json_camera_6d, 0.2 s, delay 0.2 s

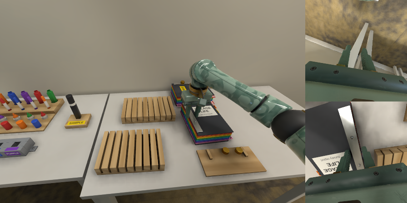R 177 59 600, 0 80 60, -99 8 -10, 31. L -190 487 475, 18 62 77, -97 24 3, 28. Base. Head -12 37. Camera 1337, 0 -80 -61
{"right": {"position": [0.177, 0.059, 0.600], "rotation": [0.133, 0.597, -0.791, -0.991, 0.083, -0.104], "gripper": 0.031}, "left": {"position": [-0.190, 0.487, 0.475], "rotation": [0.171, 0.748, -0.641, -0.969, 0.244, 0.026], "gripper": 0.028}, "base": [0.000, 0.000, 0.000], "head": [-0.214, 0.649]}

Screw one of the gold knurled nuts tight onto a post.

{"right": {"position": [0.178, 0.043, 0.587], "rotation": [0.160, 0.595, -0.788, -0.987, 0.099, -0.125], "gripper": 0.031}, "left": {"position": [-0.190, 0.487, 0.475], "rotation": [0.171, 0.748, -0.641, -0.969, 0.244, 0.026], "gripper": 0.029}, "base": [0.000, 0.000, 0.000], "head": [-0.214, 0.650]}
